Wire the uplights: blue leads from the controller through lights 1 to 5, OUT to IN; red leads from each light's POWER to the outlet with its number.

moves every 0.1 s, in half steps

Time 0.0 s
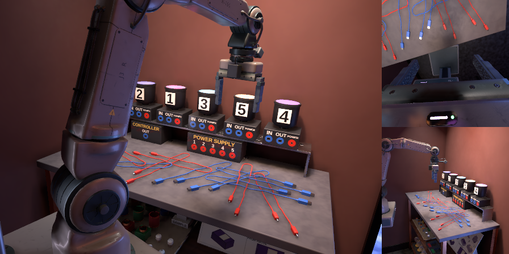C518 R539543441500600500579500439110e478477378

hold
B500500504
B500500513
B501500527
R498500501 B501500541
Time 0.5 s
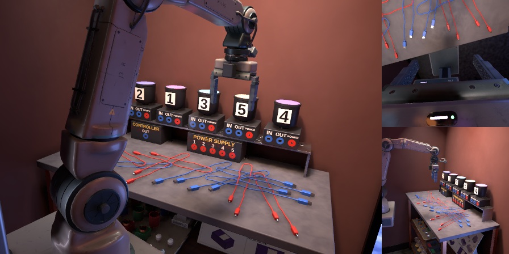C518 R535543446500600500582500443110e477477379

B501500553
R498500501 B501500561
B501500568
R498500501 B502500573
B502500576
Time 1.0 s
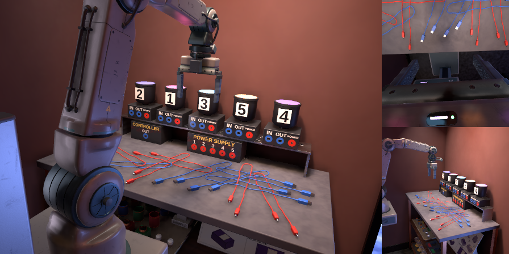C518 R509543464500600500594500465110e470477385

B502500576
B501500573
B501500568
B501500561
B501500553
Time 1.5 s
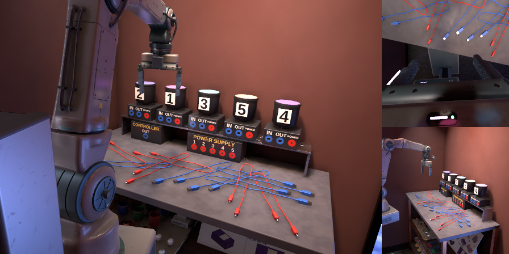C518 R478543475500600500599500490110e461477390

R502500500 B501500542
B501500529
B501500515
R504500500 B502500501
B506500485
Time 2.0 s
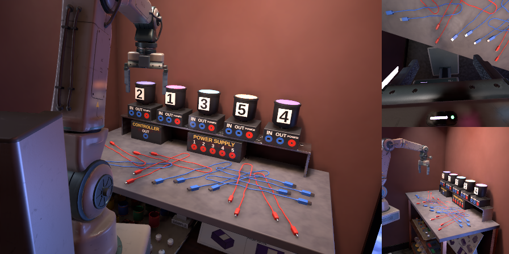C518 R470543477500600500600500497110e458477391

B513500468
R502500502 B520499452
R504502502 B525499441
B529498435
R502500500 B530498432
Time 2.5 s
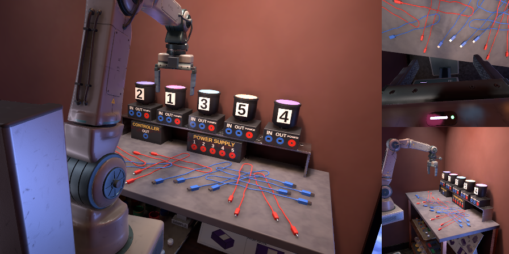C518 R497543484500600500597500477110e466477400

B530498433
B527498440
B523499450
B516499464
R497498499 B509500479
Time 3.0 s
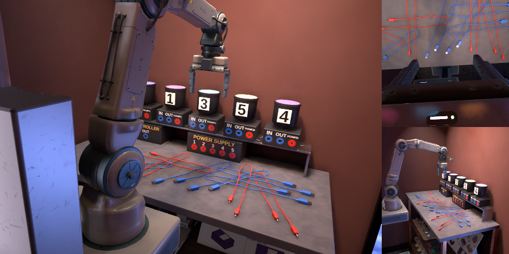C518 R523543485500600500591500459110e477477410

hold
R496498499
hold
hold
hold
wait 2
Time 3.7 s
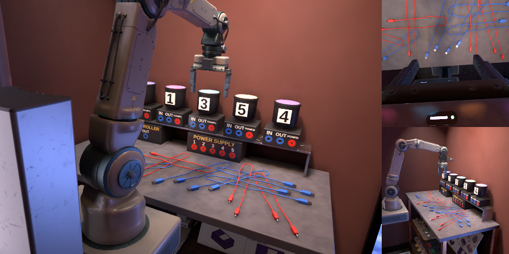C518 R522543485500600500591500458110e478477410

R503506501501502497500
R510518503502504493500
R517532507504508488500
R522546509507512485500
R526556508512514481500
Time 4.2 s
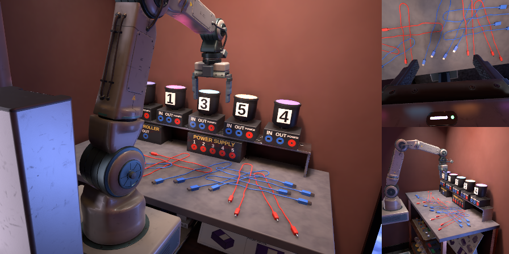C518 R526549486508600503588494453110e477477410

R526562508515514477500
R524564508517512477500e484498497
R522566507520510478500e483498500
R513564508524508478500e485498495
R506560504527508482500e487496492
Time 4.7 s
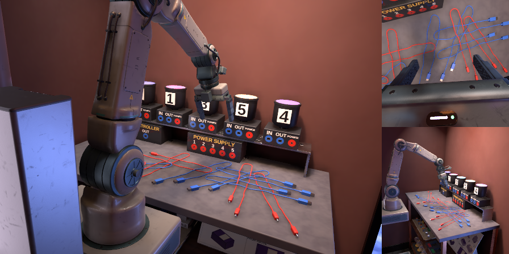C518 R532567489529594518580486442110e474476410

R497554503528504488500e489496493
R486548503527500492500e491498493
R479542501526498495500
R475534501523498498500
R477526500517498500500
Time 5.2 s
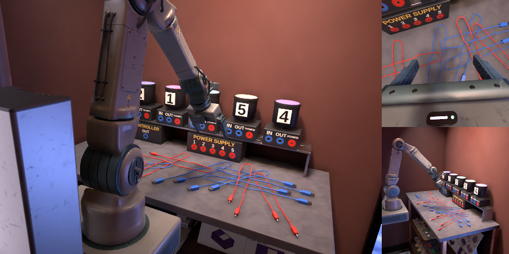C518 R529580489536585539578495438110e472476408

R478520499513496502500
R485512499509498501500
R493504498504500501500
hold
hold
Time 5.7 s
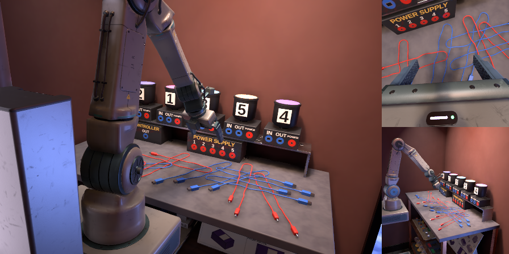C518 R525583489535582545579500439110e471475407

R503502497500500500460
R514514484500504500460
R524526472500510500460
R522524473500516500460
R515514482498520501500
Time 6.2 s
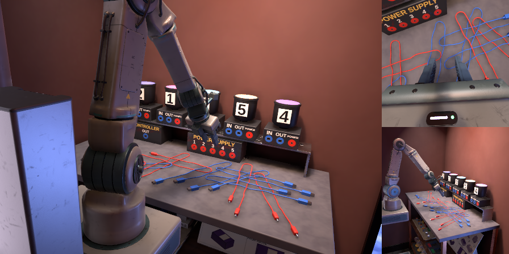C518 R529587484538582543575500433030e470476410

R510508488500522500500
R512508487500522500500
R512508487500524500500e481506524
R517510481500536500500
R520514478499550498500
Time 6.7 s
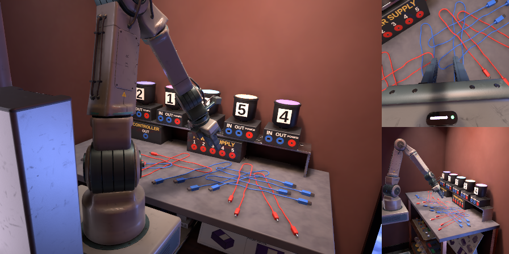C518 R533590480547582532556500417030e464478418

R517516477499558498500
R517514477500560500500
R518514474500560500500
R516514475500560500500
R513514476500560500500
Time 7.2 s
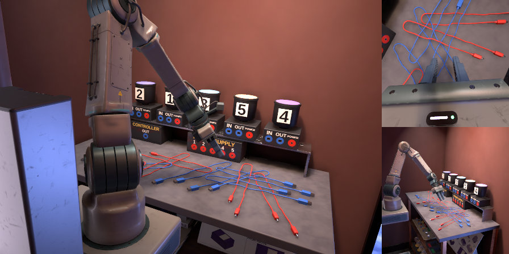C518 R537594474557582502503500400030e456484433

R513514476500560500500
R511514477498560501500
R509512478498558501500
R508512476499558498500e514528546
R508512476499558498500e518530544
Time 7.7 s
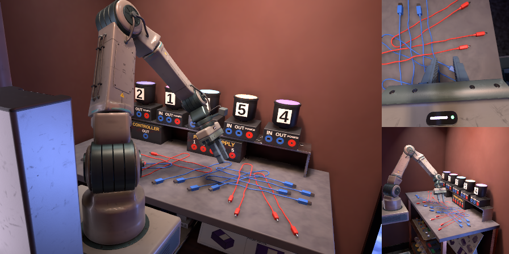C518 R540597467549582470449500414030e457492446

R507512478500560500500
R506512481500560500500
R506514481500558500500
R505514479500558500500
R505514479500560500500
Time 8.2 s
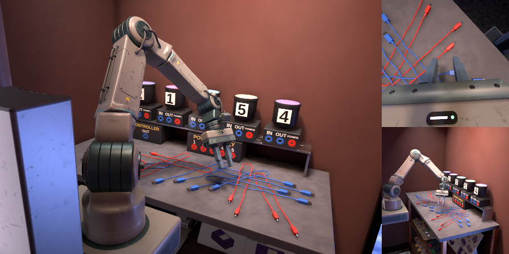C518 R541601462526582449411500455030e464501458

R506514481500560500500
R506514481500558500500
R508516480500558500500
R509518478500560500500
R511520477500558500500
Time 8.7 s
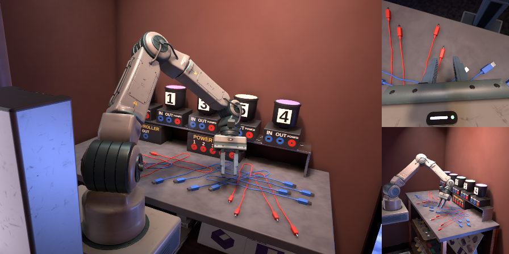C518 R543605457494582443401500510030e477510465

R514524474500548500500
R518526472500534500500
R514518480500520500500
hold
R499500498
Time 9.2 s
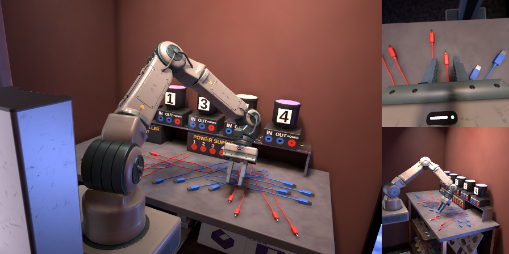C518 R546610451478582447407499538030e486516467

hold
R500502500
R498520494
R493546488
R493556486
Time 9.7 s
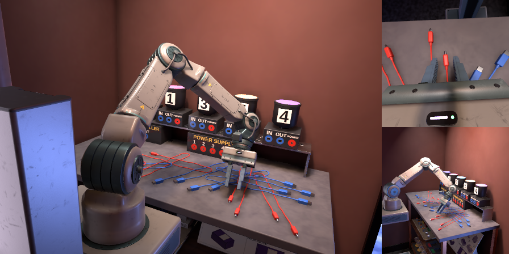C518 R545615450478582447407499537030e487518468

R496554489
R498536494
R499518498
R500508500501500497470
hold
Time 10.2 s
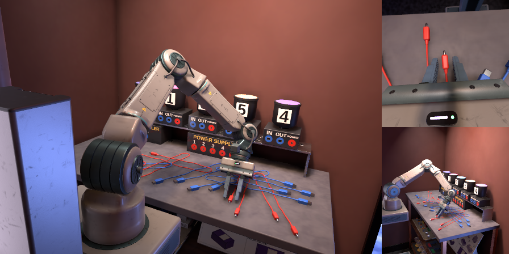C518 R544623449478582447407500538014e488521470

hold
R502508499500498500500
hold
hold
R505482507500496500500
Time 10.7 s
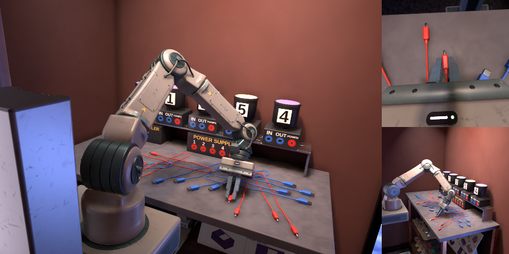C518 R544623449478582447407500537012e488521470

R508458516500490500500
R506446528502470499500
R505450537500452500500
R503464544500442500500
R501476544500440500500
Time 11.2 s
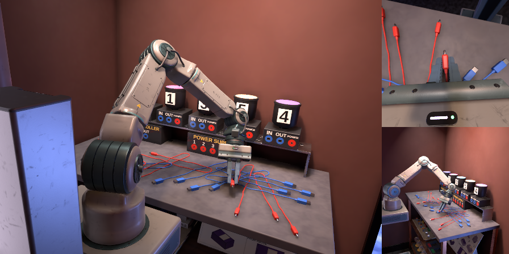C518 R546611457497582443400500505012e479514468

R498484541500440500500
R500488540500440500500
R500492540500440500500
R499494539500442500500
R498498537500442500500
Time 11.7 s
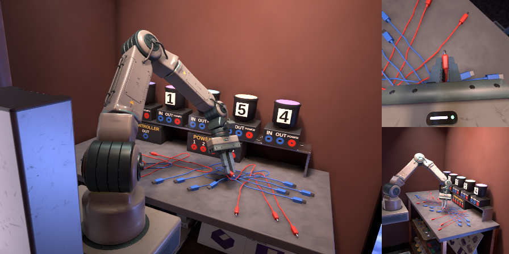C518 R546608468528582450413500451012e467508464

R499498539500440500500
R497498539500440500500
R495498540500440500500
R495500540500440500500
R495500540500440500500
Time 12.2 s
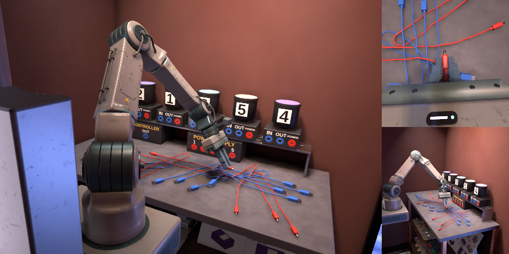C518 R545608478551582473454499411012e460502459

R493500539502440499500
R491500539501442502500
R492500541501442502500
R492500541500440500500
R490500542500440500500
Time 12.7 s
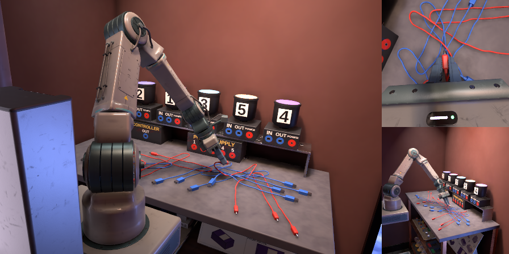C518 R543608489557582505509500400012e459497453

R488502543501440502500
R489504545501440502500
R489504545503442501500
R487506547503442501500
R488512549501440502500e562496488
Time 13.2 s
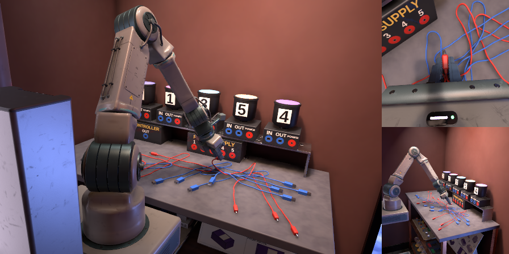C518 R540609502546582535561500421012e469493449

R491518552501440502500e569504496
R493524551501444502500e573514503
R502534546500456500500e561526516
R506538540500470500500
R505526526501484502500
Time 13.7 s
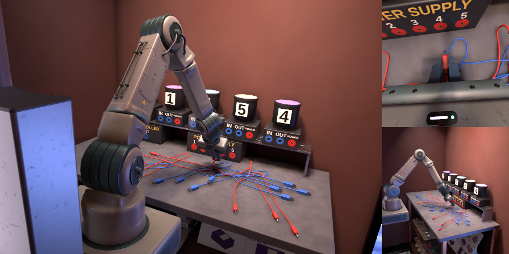C518 R540617515526582551590500456012e485498451

hold
hold
hold
hold
hold
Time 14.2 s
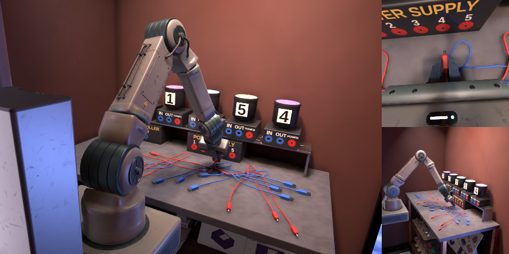C518 R540618516524582552591500458012e487499452

R509496518
R518492538
R521494539
R516496532
R510498528
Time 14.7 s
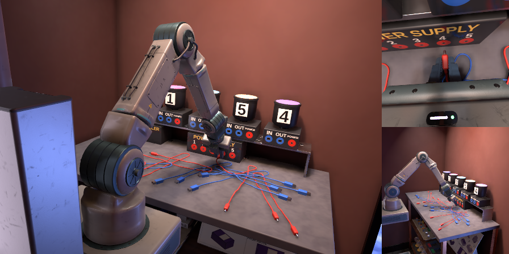C518 R544616524524582552590500457012e494501451

R511500524
R511500517
R507498512
R506500511
R503500508501502497500
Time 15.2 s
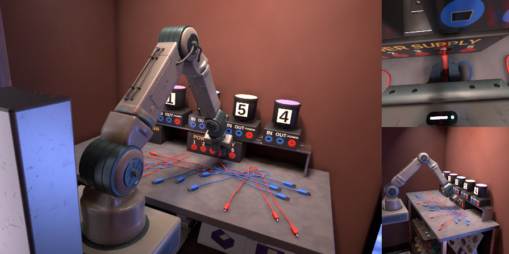C518 R546616527524582552591500458012e496502451

hold
hold
hold
R506500511
R508500516504500499500
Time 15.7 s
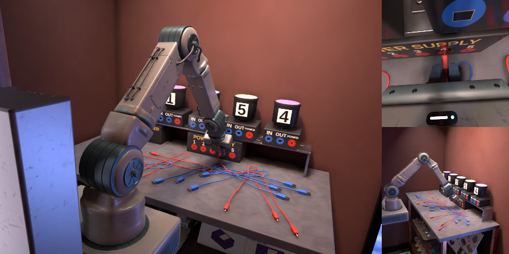C518 R546616528525582552590499457012e496503451

R509502520506500498500
R510502522506500498500
R509500520501498502500e486512520
R509500518495498504500e466512529
R508500516494500500500e469512526
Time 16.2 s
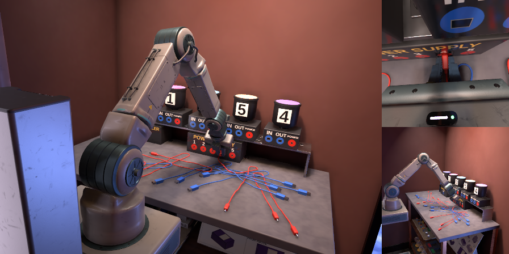C518 R546616529523583551591501458012e492504455

hold
hold
hold
R506502511506500498500
R503502503e519494487
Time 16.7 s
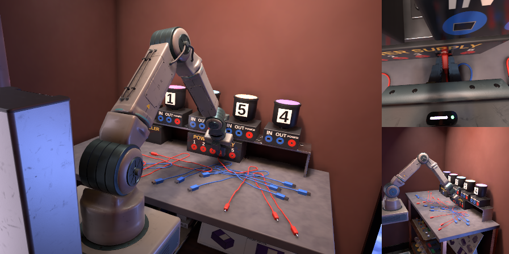C518 R546616529524583551590500457012e492504455

R500502500504500499500e502496495
R499500498e492500503
R499500498e492500503
hold
hold
